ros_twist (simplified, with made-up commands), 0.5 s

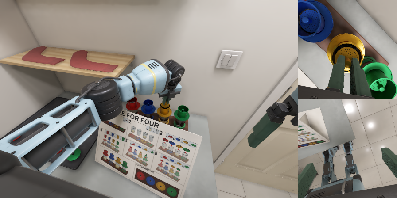R 300 -198 414, 0 0 -100, -14 -99 0, 110. L 645 62 179, 14 9 -99, 51 -86 0, 10. Base. Head 15 40. Camera 135 22 620, 74 20 -64, 26 -97 0

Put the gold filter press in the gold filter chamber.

right_twist: {linear: {x: 0.000, y: 0.000, z: 0.000}, angular: {x: 0.00, y: 0.00, z: 0.00}}
right_gripper: {position: 0.110}
left_twist: {linear: {x: -0.001, y: 0.001, z: -0.060}, angular: {x: 0.00, y: 0.00, z: 0.00}}
left_gripper: {position: 0.000}
cmd_vel: {linear: {x: 0.000, y: 0.000}, angular: {z: 0.000}}
head: {pan: 0.00, tilt: 0.00}
